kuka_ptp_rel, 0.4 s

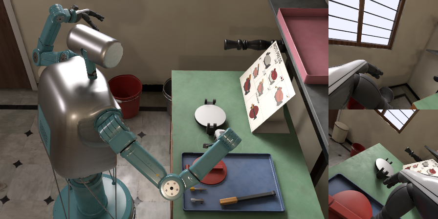R joints 46 56 -6 94 89 -92 -40, 513 -376 886, -2 4 -100, 55 83 3, 96, tips 15 -12 123, 21 106 124, 4 106 125. L joints -21 56 105 141 93 -97 89, 319 444 1113, 67 -45 -59, -54 -84 3, 96, tips 15 12 123, 21 -106 124, 4 -106 125. Torso joints 189. Base. Camera -178 -1131 2115, 35 62 -71, 88 -48 1

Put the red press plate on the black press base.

R: PTP_REL {A1 -0.37, A2 -0.62, A3 1.58, A4 -2.28, A5 3.73, A6 -7.38, A7 -1.17}
L: PTP_REL {A1 0.00, A2 0.10, A3 0.10, A4 -0.08, A5 0.06, A6 -0.06, A7 0.03}
